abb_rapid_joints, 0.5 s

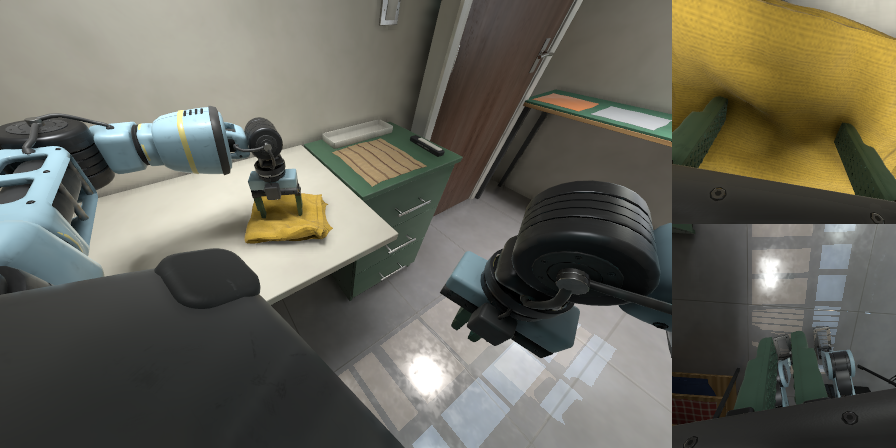R joints 135 16 -95 111 -84 84 -86, 424 -4 101, 8 1 -100, 0 -100 -1, 14. L joints 127 82 -101 106 -91 82 71, 447 478 21, 1 -2 -100, 73 -68 2, 90. Torso joints 315. Base. Head 42 45. Camera 203 54 438, 53 47 -71, 67 -74 0
T_ROB_R: MoveAbsJ [135.0,15.9,-95.0,111.1,-84.4,84.1,-85.5], vmax, fine, tool0;
T_ROB_R: g_MoveTo 13.7;
T_ROB_L: MoveAbsJ [127.0,82.1,-101.1,106.0,-90.9,81.9,70.7], vmax, fine, tool0;
T_ROB_L: g_MoveTo 90.1;
Set_torso [315.1];
Set_base [0.0,0.0,0.0];
Set_head [42.1,45.0];

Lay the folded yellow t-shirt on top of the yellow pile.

T_ROB_R: MoveAbsJ [135.0,15.9,-95.0,111.0,-84.4,84.1,-85.6], vmax, fine, tool0;
T_ROB_L: MoveAbsJ [126.6,81.1,-101.1,105.7,-90.7,81.9,69.6], vmax, fine, tool0;
